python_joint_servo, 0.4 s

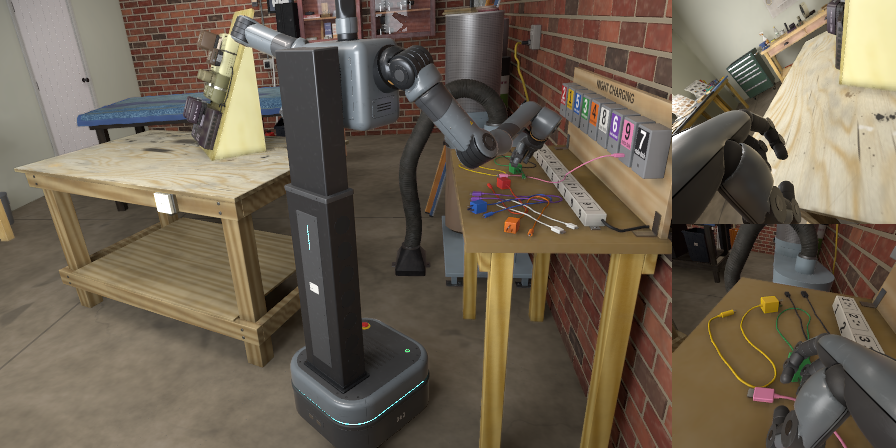R joints 15 33 -4 90 66 -77 -10, 560 -265 908, -27 35 -89, 89 45 -9, 15, tips 17 24 107, 26 68 109, 6 44 75, -13 41 67. L joints 70 135 -99 130 -107 99 -23, 182 523 1061, -5 17 -98, 81 -56 -14, 14, tips 17 -25 108, 26 -67 109, 6 -44 75, -13 -40 66. Torso joints 756. Base. Camera -971 -1144 1438, 58 72 -39, 76 -65 -8
right.servo_j([0.258, 0.578, -0.076, 1.565, 1.151, -1.339, -0.171])
right.gripper.move(0.015)
right.move_thumb(0.017, 0.024, 0.107)
right.move_index(0.026, 0.068, 0.109)
right.move_middle(0.006, 0.044, 0.075)
right.move_ring(-0.013, 0.041, 0.067)
left.servo_j([1.215, 2.356, -1.729, 2.268, -1.873, 1.721, -0.404])
left.gripper.move(0.014)
left.move_thumb(0.017, -0.025, 0.108)
left.move_index(0.026, -0.067, 0.109)
left.move_middle(0.006, -0.044, 0.075)
left.move_ring(-0.013, -0.040, 0.066)
torso.move(0.756)
base.move(0.000, 0.000, 0.000)

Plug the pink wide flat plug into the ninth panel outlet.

right.servo_j([0.238, 0.578, -0.077, 1.557, 1.147, -1.322, -0.196])
right.move_index(0.026, 0.067, 0.109)
left.servo_j([1.215, 2.357, -1.729, 2.269, -1.873, 1.721, -0.404])
left.gripper.move(0.013)
left.move_thumb(0.017, -0.026, 0.108)
left.move_ring(-0.013, -0.040, 0.067)
